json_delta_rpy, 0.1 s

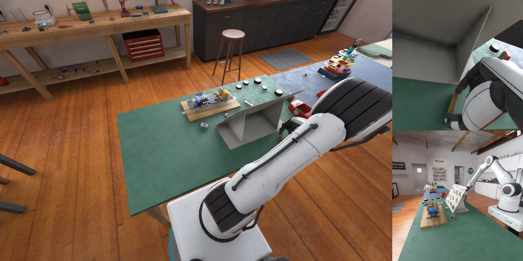R 270 -541 23, 8 19 -98, 92 -38 0, 32, tips 22 29 177, 22 102 178, 9 62 100, -14 57 90, -30 56 81. Base. Camera 9 124 733, 56 -24 -79, -39 -92 0

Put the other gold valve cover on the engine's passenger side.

{"arm": {"position": {"x": -0.8, "y": 1.0, "z": 16.1}, "rotation": {"roll": 0.9, "pitch": -0.4, "yaw": -1.5}, "grip": 0.13, "middle": {"middle_x": 0.0, "middle_y": 0.0, "middle_z": -1.1}, "ring": {"ring_x": 0.0, "ring_y": 0.0, "ring_z": -1.0}}}
